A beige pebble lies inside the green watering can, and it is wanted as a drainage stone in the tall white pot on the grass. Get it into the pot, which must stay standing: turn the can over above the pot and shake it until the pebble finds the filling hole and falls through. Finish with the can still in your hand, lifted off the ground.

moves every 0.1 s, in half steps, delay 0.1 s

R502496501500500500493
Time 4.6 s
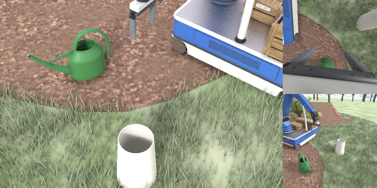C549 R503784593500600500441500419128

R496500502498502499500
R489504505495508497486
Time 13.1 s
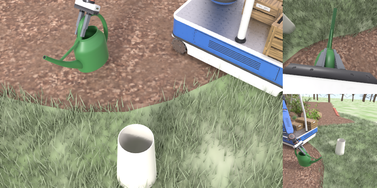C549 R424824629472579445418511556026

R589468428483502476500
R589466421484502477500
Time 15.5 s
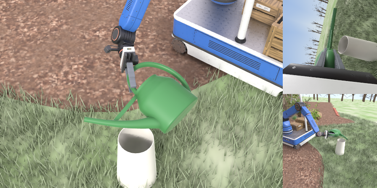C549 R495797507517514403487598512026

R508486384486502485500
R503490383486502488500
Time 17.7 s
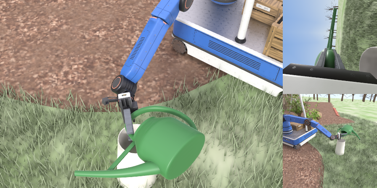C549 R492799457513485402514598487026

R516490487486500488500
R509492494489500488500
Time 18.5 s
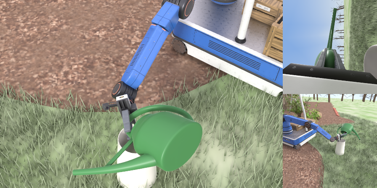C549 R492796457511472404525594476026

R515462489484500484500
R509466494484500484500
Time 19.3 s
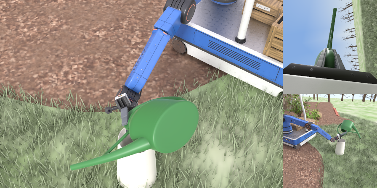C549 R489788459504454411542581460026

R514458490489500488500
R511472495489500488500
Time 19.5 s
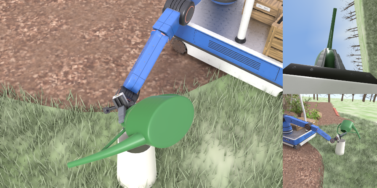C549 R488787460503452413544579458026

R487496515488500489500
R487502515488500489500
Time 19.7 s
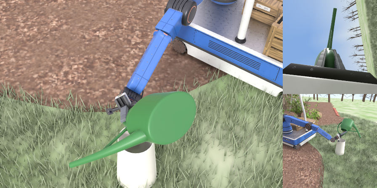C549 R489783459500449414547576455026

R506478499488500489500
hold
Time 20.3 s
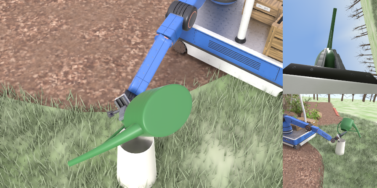C549 R488783460497443418552570450026

hold
hold
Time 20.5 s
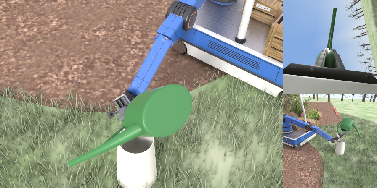C549 R488783460497443418552570450026

hold
hold
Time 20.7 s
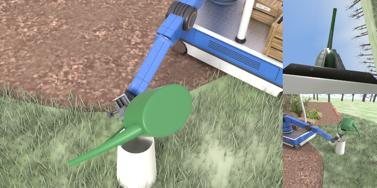C549 R488783460497443418552570450026

R502492504
R504492505
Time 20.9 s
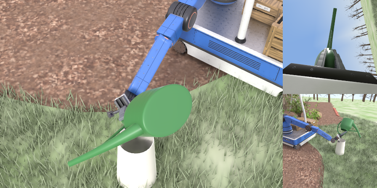C549 R488783460497443418552570450026

hold
hold
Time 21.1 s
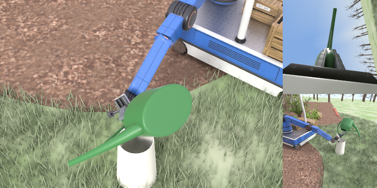C549 R488783460497443418552570450026

hold
R506492502503498502500
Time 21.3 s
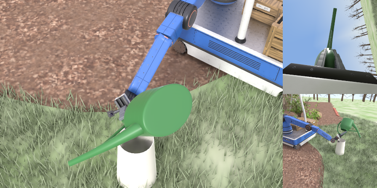C549 R488783460497443418552570450026

R510494502508496506500
R517492504514494512500
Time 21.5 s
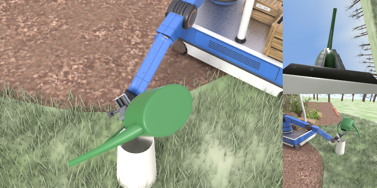C549 R489783460499445416551572452026

R523494502519492515500
R527492504521490519500
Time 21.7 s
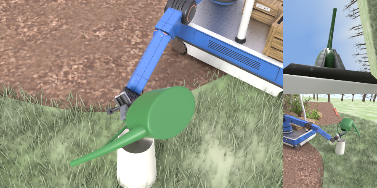C549 R491783461504450413547577458026

R528494505524490522500
R530494506523490523500
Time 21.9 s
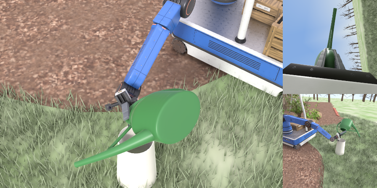C549 R494783461511459410542584467026

R530492506523490523500
R531494504523488523500
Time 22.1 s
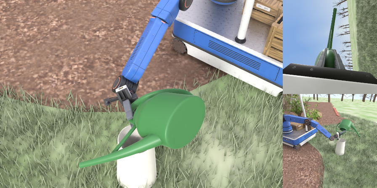C549 R496783461517466407536590474026

R530492506523488523500
R530494506522488525500
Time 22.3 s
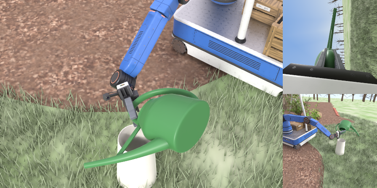C549 R500784462525480405526596487026

R529494508522488525500
R529494508520488524500
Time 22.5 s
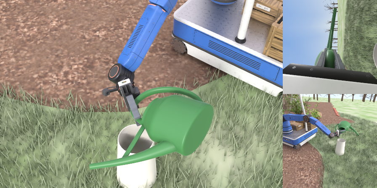C549 R503784463531491405516599496026

R528492509519488525500
R528496509519488525500
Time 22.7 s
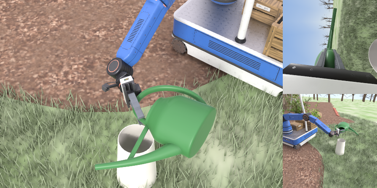C549 R505784464535503407505600505026

R528494509517488524500
R529494508517488524500
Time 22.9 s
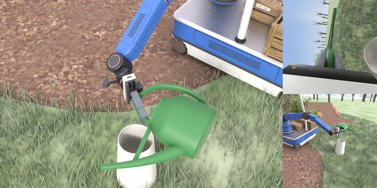C549 R508784465539514409494599513026

R528496509516488526500
R528494509516488526500
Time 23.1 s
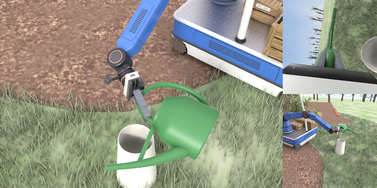C549 R511785466541525412482597519026

R526494511516488526500
R528494509515486527500
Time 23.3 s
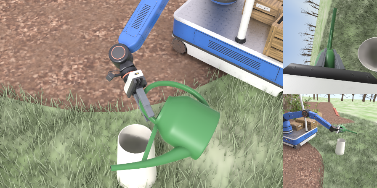C549 R513785467542535416471593524026

R525494510515486527500
R525498510515486527500
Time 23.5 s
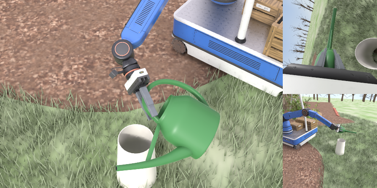C549 R516785468541545421459587528026

R524494512513488526500
R524496512513486526500
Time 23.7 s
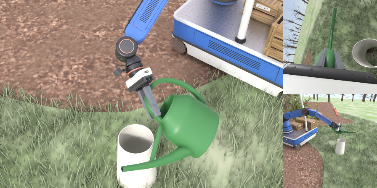C549 R518785469539554426448579531026

R524496512513486526500
R519496511514486529500
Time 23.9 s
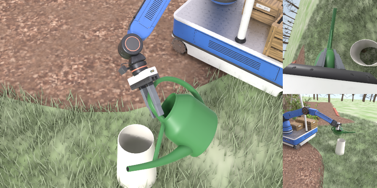C549 R520785470537560430440574531026

R520496509511486530500
R519498508511488527500
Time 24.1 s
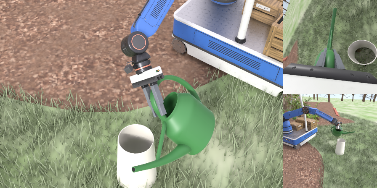C549 R522786471532570436428562532026

R516498509510490521500
R514494507506490516500
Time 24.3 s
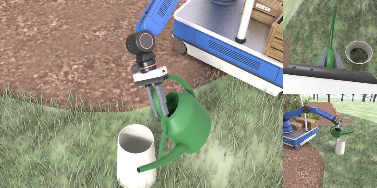C549 R523786472527576440420552530026

R511496505505492511500
hold
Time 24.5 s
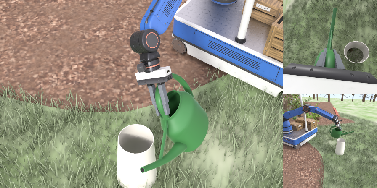C549 R525786473524578443416547528026

R502494501502500501500
hold
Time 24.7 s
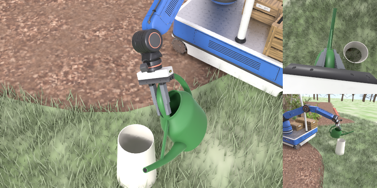C549 R525787473524579444415545528026

hold
R502494501499500497500
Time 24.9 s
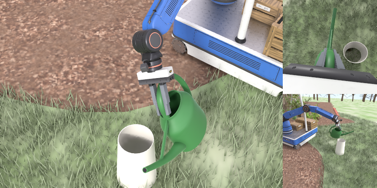C549 R525786473523580444415545528026

hold
hold
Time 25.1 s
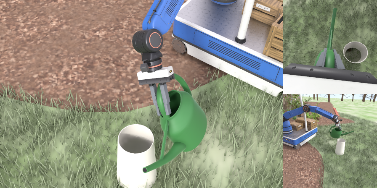C549 R525786473523579444415545528026

hold
hold
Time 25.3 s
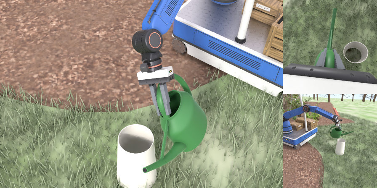C549 R525786473523579444415545528026

hold
hold
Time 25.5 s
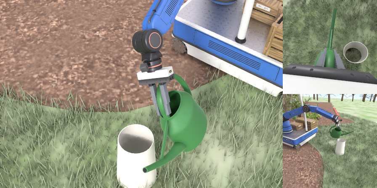C549 R525786473523579444415545528026

hold
hold
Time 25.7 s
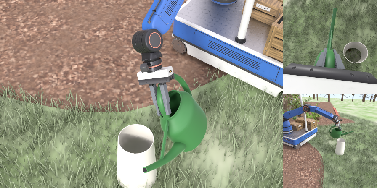C549 R525786473523579444415545528026

hold
hold
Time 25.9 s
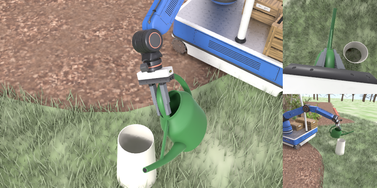C549 R525786473523579444415545528026

done
